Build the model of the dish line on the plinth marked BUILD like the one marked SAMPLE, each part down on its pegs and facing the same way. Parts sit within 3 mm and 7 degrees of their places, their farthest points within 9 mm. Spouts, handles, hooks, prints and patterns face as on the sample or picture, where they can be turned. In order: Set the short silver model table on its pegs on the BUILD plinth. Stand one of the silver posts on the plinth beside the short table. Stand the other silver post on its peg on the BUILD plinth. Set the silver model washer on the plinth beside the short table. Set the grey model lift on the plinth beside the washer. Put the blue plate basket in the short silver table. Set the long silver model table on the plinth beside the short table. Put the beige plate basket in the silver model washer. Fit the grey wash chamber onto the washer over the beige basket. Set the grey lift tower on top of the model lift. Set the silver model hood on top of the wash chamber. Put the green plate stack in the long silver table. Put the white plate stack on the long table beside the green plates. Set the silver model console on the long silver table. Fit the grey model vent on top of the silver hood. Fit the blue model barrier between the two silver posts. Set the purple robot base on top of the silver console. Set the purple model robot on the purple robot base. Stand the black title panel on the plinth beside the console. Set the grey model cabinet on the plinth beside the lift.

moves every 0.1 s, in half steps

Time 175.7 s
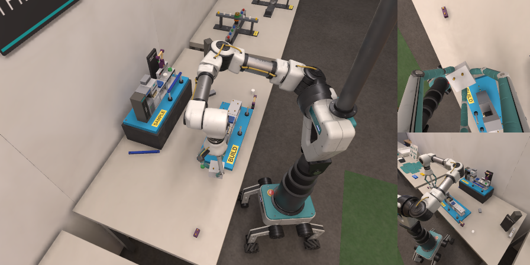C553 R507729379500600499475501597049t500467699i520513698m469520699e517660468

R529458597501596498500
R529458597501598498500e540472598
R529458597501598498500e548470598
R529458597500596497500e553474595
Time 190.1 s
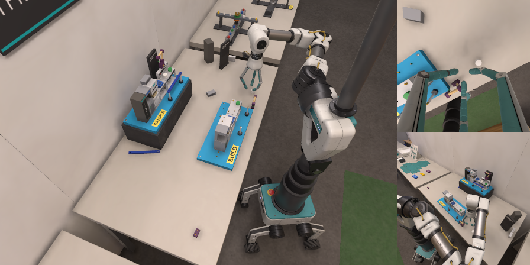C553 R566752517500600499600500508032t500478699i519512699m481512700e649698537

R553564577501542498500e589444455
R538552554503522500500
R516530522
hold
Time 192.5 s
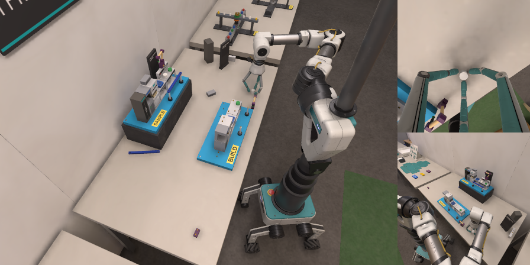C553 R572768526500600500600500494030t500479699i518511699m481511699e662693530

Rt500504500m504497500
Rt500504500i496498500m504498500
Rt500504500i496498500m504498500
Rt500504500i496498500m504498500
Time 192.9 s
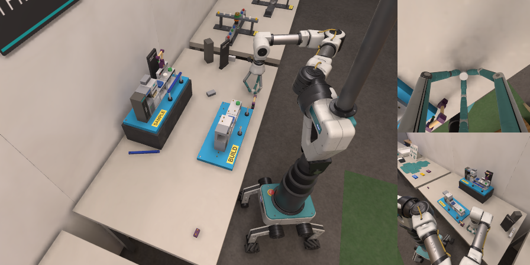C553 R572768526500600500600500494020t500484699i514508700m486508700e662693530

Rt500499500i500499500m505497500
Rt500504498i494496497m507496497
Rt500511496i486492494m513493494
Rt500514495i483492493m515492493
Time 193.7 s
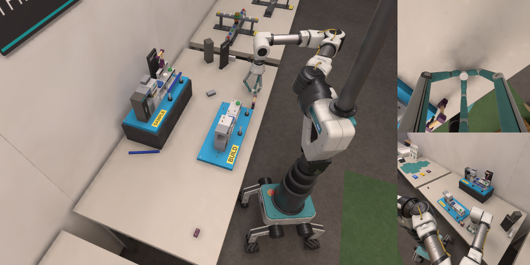C553 R572768526500600500600500494016t500485698i513507699m488507699e662693530

hold
Rt500513496m517490493
R500494497i482489493
R499476494m518489493
R495454489
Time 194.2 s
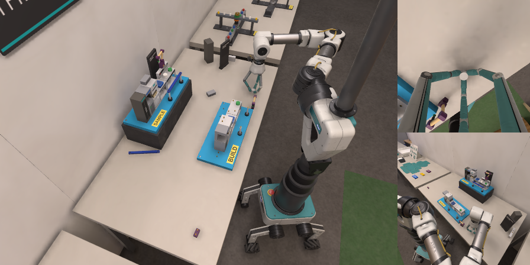C553 R572766526499600500600501494016t500485698i513507699m488507699e661692530

R482424467500492500500e478492516
R468402442500482500500e449492530
R447398413500456500500e416492548
R433408391501434498500e380488561
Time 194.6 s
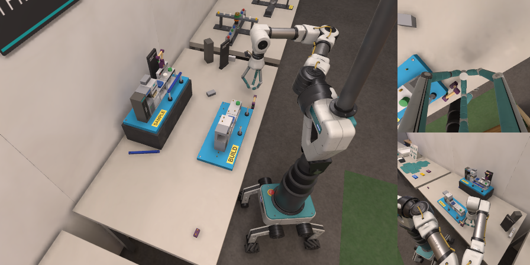C553 R565750515499600500599501510016t500485698i513507699m488507699e654691535

R423424374501416498500e347484565
R422438365500410500500e326478554
R420452361500408500500e308480542
R419460358500412500500
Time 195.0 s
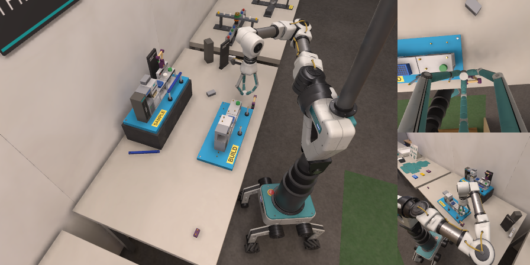C553 R553740495499600500583500555016t500485698i513507699m488507699e622687546

R422478365500428500500
R429494375500448500500
R450516408499470502500
R472528443
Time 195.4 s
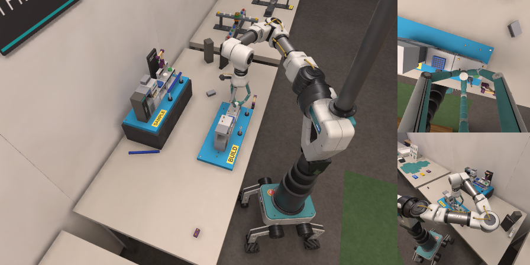C553 R539740471500600501557499582016t500485698i513507699m488507699e587683544

R490524476
hold
hold
hold
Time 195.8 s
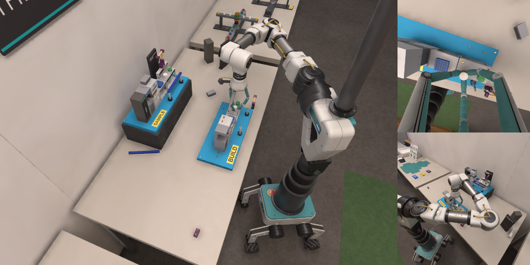C553 R538742470499600500557500582016t500485698i513507699m488507699e584683544

hold
hold
hold
R504498498
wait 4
R502502497501500498500
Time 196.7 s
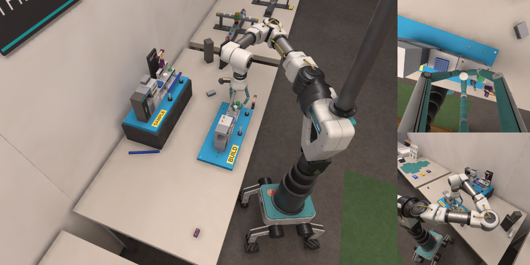C553 R538742470499600500557500582016t500485698i513507699m488507699e585683544

R503506495
R503510495i481490492m517488492
R502510497
R502510497
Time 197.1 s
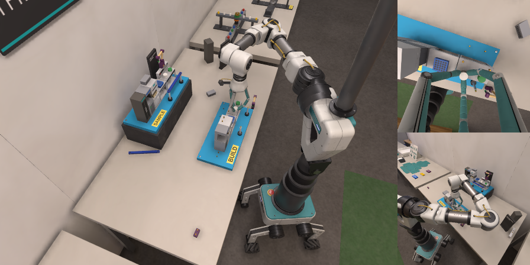C553 R538744470500600501557500582016t500485698i512507699m488506699e584684544

R502512497
R502512497
R502512497
hold
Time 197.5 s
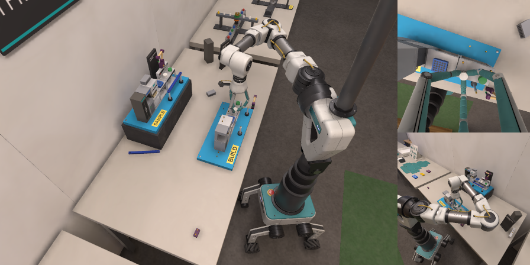C553 R538746470500600501557500582016t500485698i512507699m488506699e585684544

hold
Ri482489493m518490492
R501504498
hold
Rt500510497i487491495m514492495
R502500497t500503499i495497498m505497498
R502498497t500499500i501500500m499500500
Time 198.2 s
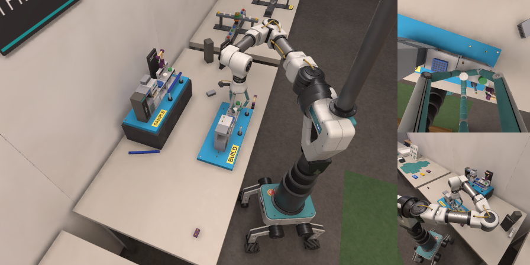C553 R538746470500600501557500582017t500485698i513508699m488507699e585684544

Rt500499500i501501500m499501500
R501494498t500498500i501501500m499501500
R501476498t500498500i501501500m498501500
R501452498t500495500i504502500m495503500
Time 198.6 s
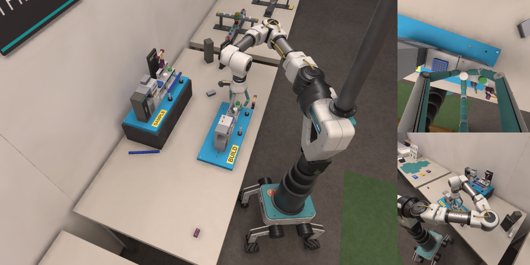C553 R538745470500600501557500582022t500483698i515509699m486508699e584684544

R502416497
R503388502t500497501
R503384534502504501500t500496501i504502501m496502501
R505402572500512500500
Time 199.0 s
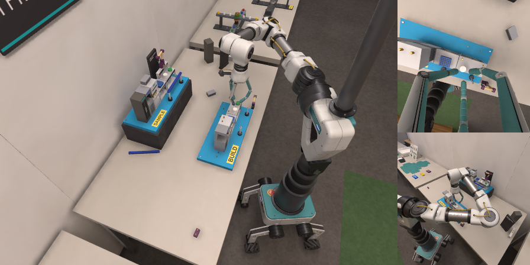C553 R538731470499600501557500582031t500478699i518511699m481511699e583681543

R506440612498532499500
R507470638497554500500t500499500m499501500
R506490640497572500500
R506494630497582500500e600522508
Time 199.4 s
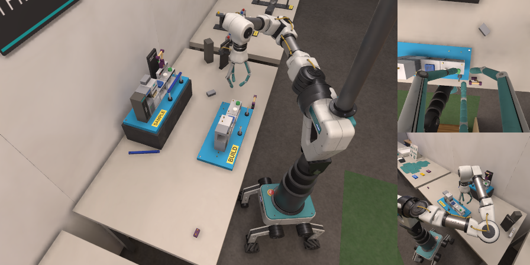C553 R539721494499600499578502563037t500475699i521512700m478513700e602683546

R505496617497588498500e580520501
R503496613496588499500e567520499
R504496611497588498500
R506496612497588498500e558500495
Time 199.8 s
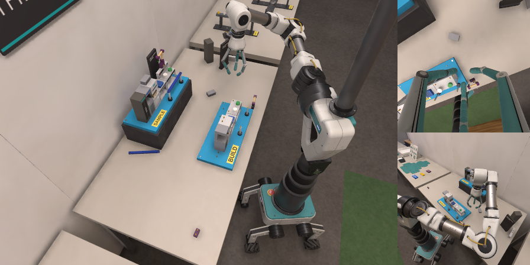C553 R539720515499600496599502513038t500475699i521512700m478513700e615686546

R506496612495588497500e553484494
R504496614495588497500e549470493
R504494614495588497500e542462493
R504494611495588497500e530452492
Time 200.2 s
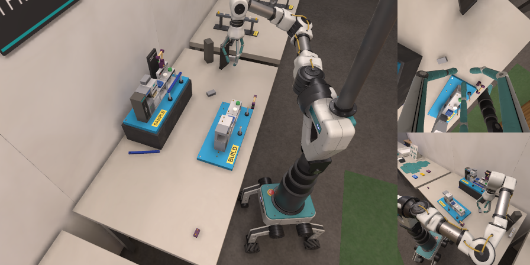C553 R540720536498600492591498459038t500475699i521512700m478513700e623682545

R504496611495588494500e523448492
R504496611495588494500e510444493
R503494613495588494500e500444493
R506494612493586493500e490444493
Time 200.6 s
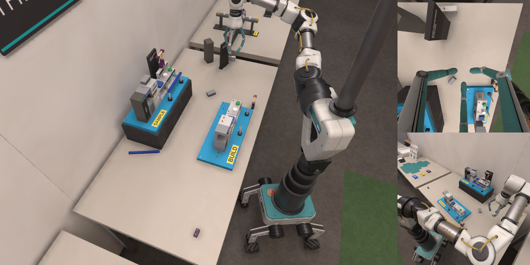C553 R540720556498599489556492417038t500475699i521512700m478513700e626673544

R506494612493586493500
R504496614493586493500e458480504
R503496616494584491500e445486505
R504496618494580491500e430488504
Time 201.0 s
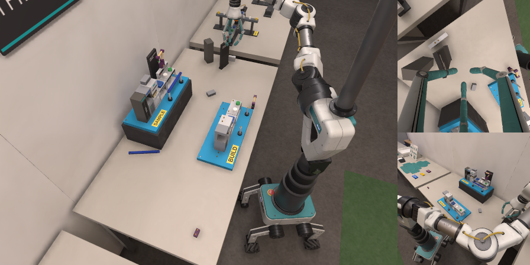C553 R540719574496599485512486402038t500475699i521512700m478513700e620667544

R504496597496560492500
R505496568498536496500
R505496545500518497500
R504496535501512498500
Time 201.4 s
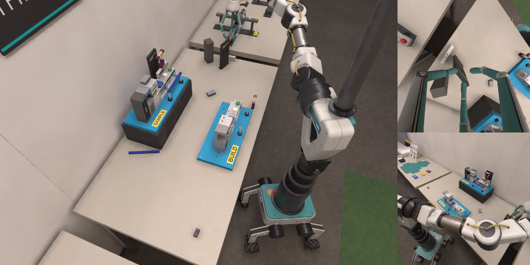C553 R540719592495598483476482405038t500475699i521512700m478513700e610667545

R504498532501510498500
R504500535500510500500
R507500535500510500500
R507510532500508500500
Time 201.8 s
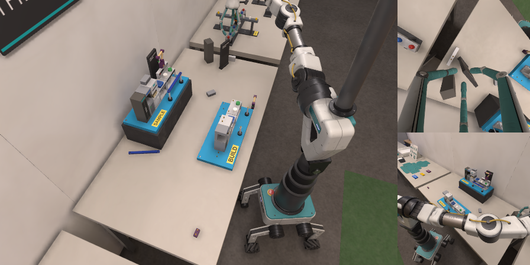C553 R540719599495598483470482406038t500475699i521512700m478513700e602667544

R505530531
R504554525
R505574513500502500500
R506582502
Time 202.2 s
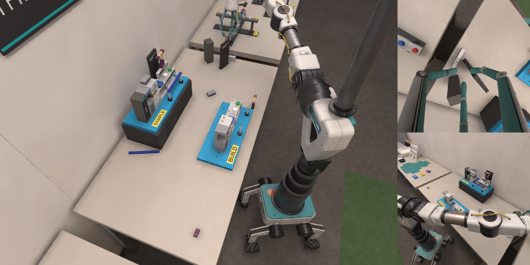C553 R540725605495598483468482407038t500475699i521512700m478513700e596669544

R507584493
R507584490
R505584489
R505580489503500500500
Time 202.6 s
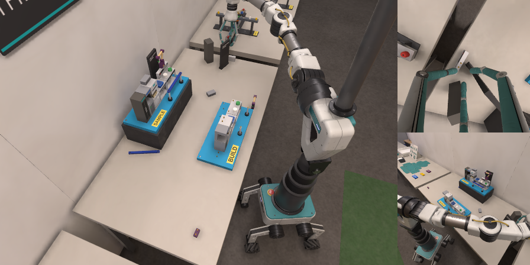C553 R540743606494598482467481407038t500475699i521512700m478513700e599678546

R507568487
R509550487
R510526490
hold
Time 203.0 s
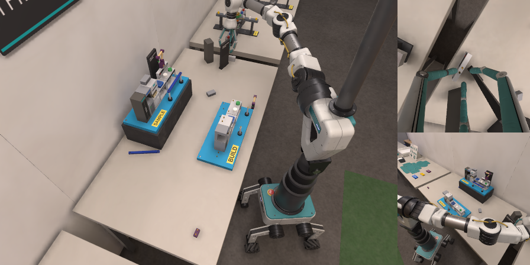C553 R540753606495598483467482407038t500475699i521512700m478513700e601678546

R506500492
hold
hold
R507512487502500501500
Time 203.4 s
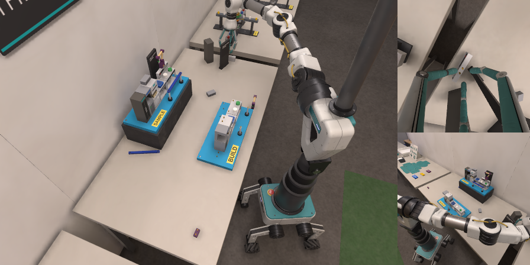C553 R540754606495598483467482407038t500475699i521512700m478513700e601679546

R509530484
R509550484
R508560489
R505554494
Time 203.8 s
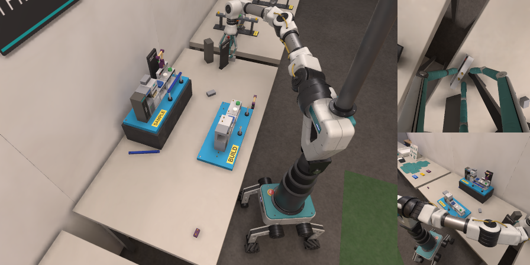C553 R541762604495598483467483407038t500475699i521512700m478513700e603678546

R505538494
R505518494
hold
hold
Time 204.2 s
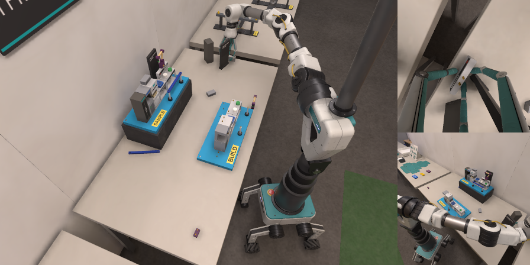C553 R541767604494598483467483407038t500475699i521512700m478513700e602680546

Rt500503500i497498500m503498500
Rt500508500i492495500m508496500
Rt500512500i489494500m511494500
Rt500501499i498499499m502499499
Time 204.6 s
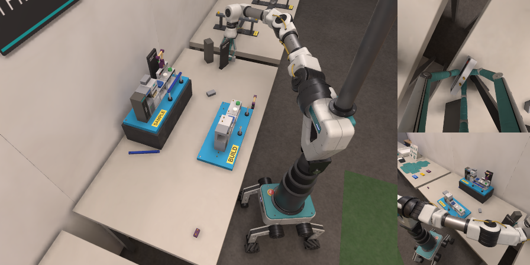C553 R541767604494598483467483407021t500483700i514509700m486509700e602680546

Rt500506498i492495497m508495497
Rt500514495i483489492m516490493
Rt500521493i476485489m524486490
Ri482486491m517487492
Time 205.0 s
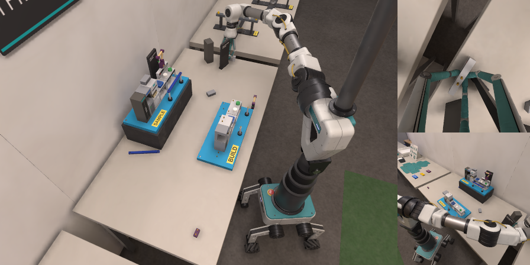C553 R541767604494598483467483407010t500483699i505507696m495507696e602680546

Rt500523492i486485493m512486494
Ri487485493
Rt500521492i488484493m511485493
hold
Ri489483493m511484493
hold
R506496492t500522492i490482493m510483493
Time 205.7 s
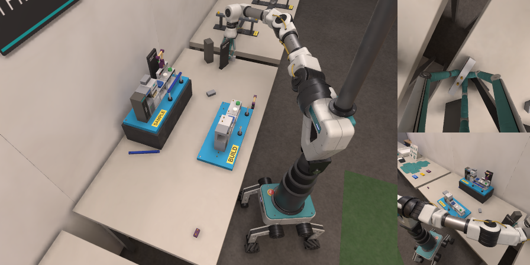C553 R541767604494598483467483407009t500483699i505506697m495506697e602680546

hold
Ri491482493m509484494
R506496492
Rm508483494
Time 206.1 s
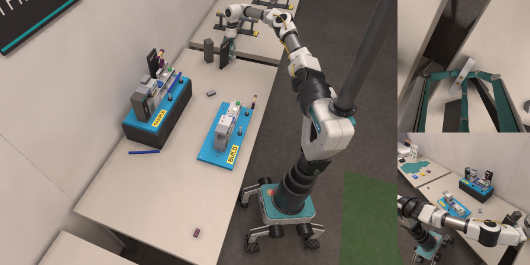C553 R541767604495598484467483407009t500482699i505506697m495506697e602679546

Rt500523492i492482494m507483495
hold
R503484495
R503464495i493481494m506483494
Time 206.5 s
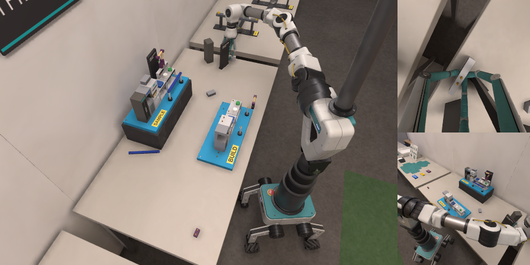C553 R541767604495598483467483407009t500482699i505505697m495505697e603679546

R503430495
R505394494e498488499
R505362494t500524491i494481494m505483495e498482496
R506344492
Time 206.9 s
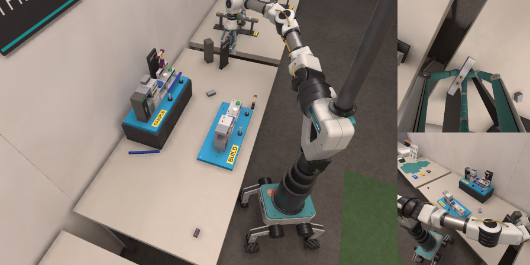C553 R541751604494599484467483407009t500482699i505505697m495505697e604674546

R507336493
R510338493
R500344480
R479352460t500525491i495482495m504483495
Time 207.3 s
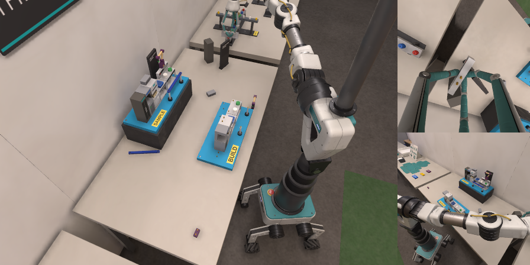C553 R542722604494599484467483407009t500481699i505504697m495504697e600664544

R455382436500486500500
R430438408500464500500
R421488394498440499500
R425516399497424498500
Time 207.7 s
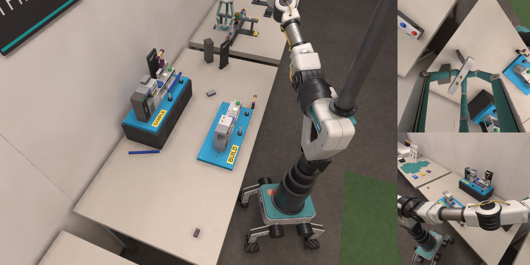C553 R530708591498599483485483403009t500481699i505504697m494504697e595654540

R437520413497414498500
R447518423496410499500
R455516429494410498500
R460514429494410498500
